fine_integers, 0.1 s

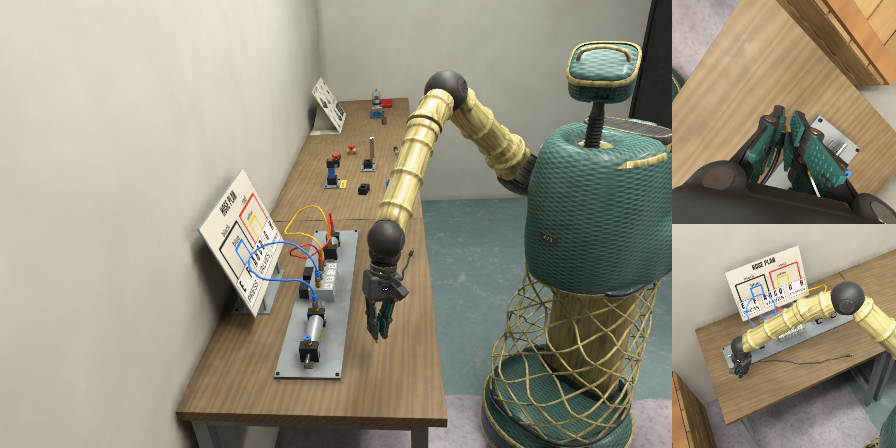R 870 16 1002, 21 8 -98, 94 -29 18, 11. Base. Camera 1415 792 1793, -45 -76 -46, -84 54 -8
87011,1649,100167,24500,18318,3278,1106,0,0,0

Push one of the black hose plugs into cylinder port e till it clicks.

90212,-742,100875,22218,18949,415,32,-4,0,1
